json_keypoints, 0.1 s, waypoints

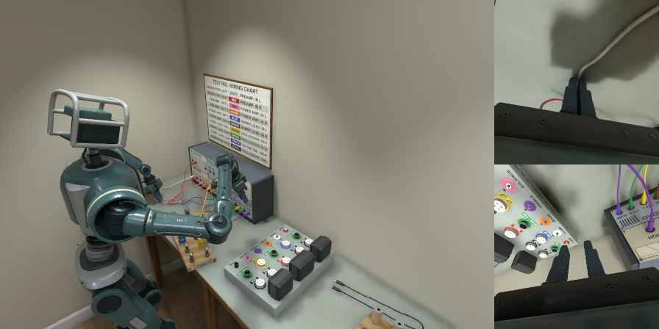R 553 -121 1061, 37 -2 -93, 5 100 0, 25. L 308 459 815, 23 -25 -94, 74 67 1, 2. Base. Camera 18 -1103 1779, 44 78 -44, 86 -50 -2
{"right": {"points": [508.4, -118.3, 1172.7, 551.7, -143.5, 1061.4, 554.1, -99.0, 1061.1]}, "left": {"points": [280.4, 488.9, 927.6, 316.3, 466.6, 814.7, 299.7, 451.6, 814.6]}, "base": [0.0, 0.0, 0.000]}

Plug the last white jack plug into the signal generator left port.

{"right": {"points": [509.8, -117.5, 1172.1, 552.9, -142.8, 1060.7, 555.3, -98.3, 1060.5]}, "left": {"points": [282.8, 490.9, 924.8, 318.4, 468.8, 811.9, 303.8, 455.2, 811.7]}, "base": [0.6, 0.3, -0.001]}
